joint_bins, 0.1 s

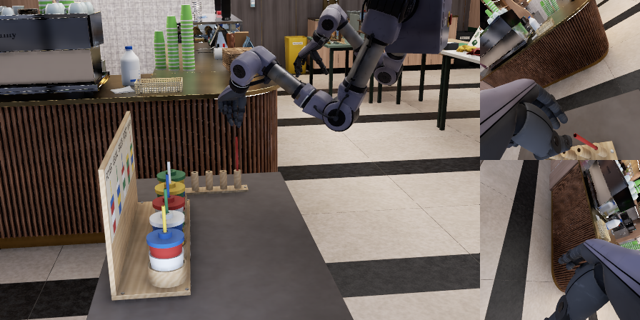R joints 15 32 132 -164 115 -171, 421 -300 335, -12 -29 -95, 99 -9 -10, 96, tips 15 -12 123, 26 105 124, 5 106 125, -16 106 122, -40 102 103. L joints 17 -5 109 17 -96 -33, 522 179 238, 0 0 -100, -77 63 0, 18, tips 15 -30 125, 22 -64 126, 5 -63 125, -11 -40 66, -27 -38 60. Torso joints 594. Base. Camera -249 1793 670, 41 -86 -30, -91 -42 -2

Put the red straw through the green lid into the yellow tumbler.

128 128 128 128 128 128 255 128 128 128 128 128 128 128 128 128 128 128 128 128 128 128 128 128 128 128 128 128 47 128 128 128 128 128 128 128 128 128 128 128 128 128 128 128 128 128 128 128
